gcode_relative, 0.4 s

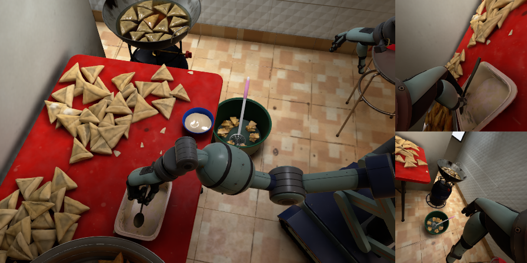R 449 68 180, 0 0 -100, 100 0 0, 96, tips 15 -12 123, 21 106 124, 4 106 125, -13 107 122. L 433 822 92, -27 33 -90, -75 -66 -2, 0, tips 15 -38 124, 16 -55 126, 7 -43 70, -10 -41 62. Camera 41 903 988, 46 -30 -83, -56 -83 0

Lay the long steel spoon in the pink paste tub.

T2 G91 G1 X-0.6 Y-0.5 Z-6.2
